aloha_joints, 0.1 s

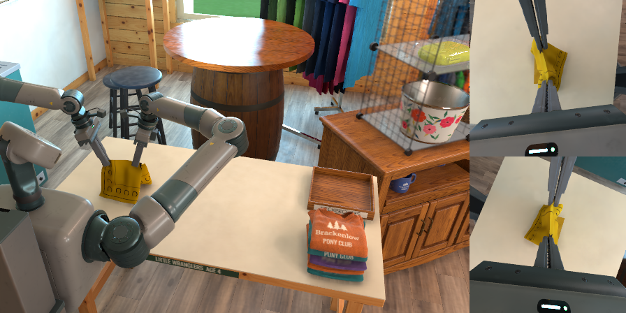R joints 111 30 -97 102 -62 74 -34, 560 -40 136, -7 31 -95, 97 23 0, 3. L joints 125 34 -113 115 -63 58 -5, 535 68 136, 7 -31 -95, -97 -23 0, 3. Torso joints 527. Base. Camera -654 -675 1045, 82 17 -55, 22 -97 2
[2.188, 0.588, -1.978, 2.008, -1.099, 1.019, -0.085, 0.02, 1.937, 0.525, -1.701, 1.780, -1.077, 1.292, -0.597, 0.03, 0.527, 0.000, 0.000, 0.000]

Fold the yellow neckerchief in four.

[2.210, 0.588, -1.949, 1.980, -1.056, 1.063, -0.104, 0.00, 1.964, 0.519, -1.681, 1.754, -1.047, 1.327, -0.595, 0.05, 0.527, 0.000, 0.000, 0.000]
